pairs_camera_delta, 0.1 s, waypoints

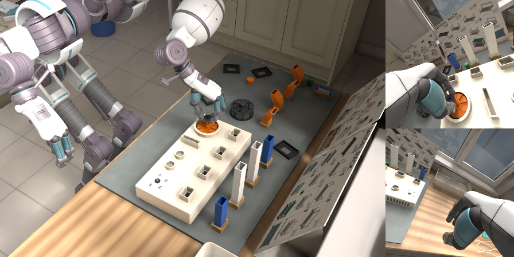R -363 67 1164, -1 73 68, 66 52 -54, 28, tips 21 34 153, 29 82 154, 6 83 154. L 50 -42 1441, 5 73 68, -98 -11 19, 16, tips 21 -38 153, 34 -76 154, 9 -74 154. Base. Camera 1077, 1 -73 -68

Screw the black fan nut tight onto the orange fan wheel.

R: position x=+1 y=+0 z=+0 rotation rx=+0.0 ry=+0.5 rz=+0.5 grip=+1 thumb thumb_x=+1 thumb_y=-1 thumb_z=+0 index index_x=+0 index_y=+0 index_z=+0 middle middle_x=+0 middle_y=+1 middle_z=+0 | L: position x=+0 y=+5 z=+5 rotation rx=-0.9 ry=-0.2 rz=+0.2 grip=-14 thumb thumb_x=+2 thumb_y=-17 thumb_z=-5 index index_x=-2 index_y=+9 index_z=-3 middle middle_x=+0 middle_y=+6 middle_z=-2 | base forward=+0 left=+0 turn_left=+0.0
